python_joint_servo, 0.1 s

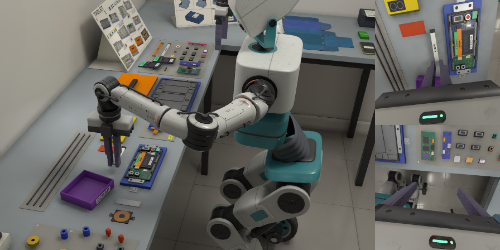R joints 158 79 -120 122 -59 115 -134, 286 -360 964, 0 0 -100, 0 -100 0, 128. L joints 114 70 -104 87 97 -100 -70, 452 463 859, -1 1 -100, -100 -6 1, 13. Torso joints 196. Base. Camera -58 1503 1726, 21 -82 -54, -96 -26 2
right.servo_j([2.754, 1.379, -2.088, 2.126, -1.031, 2.003, -2.331])
right.gripper.move(0.128)
left.servo_j([1.994, 1.225, -1.815, 1.518, 1.700, -1.743, -1.220])
left.gripper.move(0.013)
torso.move(0.196)
base.move(0.000, 0.000, 0.000)

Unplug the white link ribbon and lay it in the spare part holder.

right.servo_j([2.754, 1.380, -2.088, 2.125, -1.031, 2.004, -2.332])
left.servo_j([1.972, 1.230, -1.851, 1.529, 1.690, -1.677, -1.222])
left.gripper.move(0.000)
